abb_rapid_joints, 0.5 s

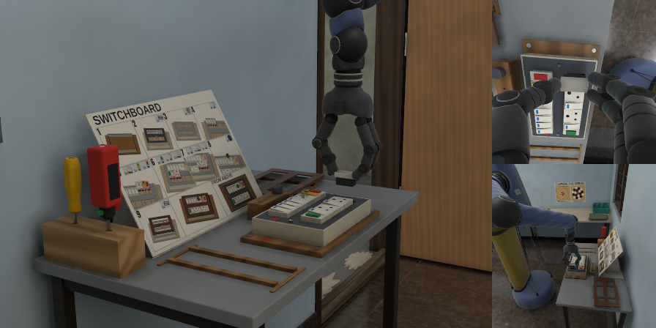R joints 83 57 -111 115 -67 -15 -31, 606 -351 118, 0 0 -100, -100 6 0, 39, tips 0 -31 177, 15 30 178, -15 31 178. Torso joints 815. Camera 136 995 467, 46 -86 -23, -88 -47 -2
MoveAbsJ [83.4,56.6,-111.1,114.7,-67.0,-14.8,-30.8], vmax, fine, tool0;
g_MoveTo 39.3;
Set_thumb [0.0,-31.3,176.6];
Set_index [15.2,30.2,178.0];
Set_middle [-15.2,30.8,178.4];
Set_torso [815.2];

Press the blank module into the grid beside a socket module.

MoveAbsJ [81.9,55.8,-111.1,114.2,-66.0,-15.4,-29.6], vmax, fine, tool0;
g_MoveTo 24.9;
Set_thumb [0.0,-22.6,174.8];
Set_index [15.2,23.8,176.7];
Set_middle [-15.2,24.1,177.1];
